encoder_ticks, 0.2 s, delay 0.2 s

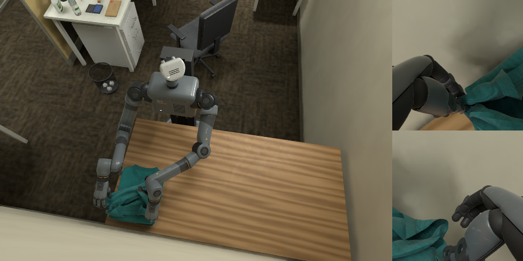R joints 29 22 -5 97 12 -66 18, 716 -273 185, 36 1 -93, 93 0 36, 42, tips 17 18 124, 26 76 124, 6 76 124, -15 76 121. L joints 62 14 -47 64 24 -71 51, 743 -6 133, 5 0 -100, -100 2 -5, 0, tips 16 -41 125, 24 -55 125, 6 -52 127, -13 -48 121. Torso joints 582. Base. Camera 811 265 1557, -41 -7 -91, -16 99 0
2378,2303,1986,3153,2183,1301,2247,42,17,18,124,26,76,124,6,76,124,-15,76,121,2755,2207,1513,2773,2317,1238,2631,0,16,-41,125,24,-55,125,6,-52,127,-13,-48,121,582,0,0,2048

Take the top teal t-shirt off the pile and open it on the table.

2395,2304,1982,3133,2187,1293,2245,42,17,17,124,26,76,125,6,76,124,-15,76,121,2755,2207,1513,2772,2318,1238,2631,0,22,-80,105,22,-33,115,6,-37,118,-13,-48,121,582,0,0,2048
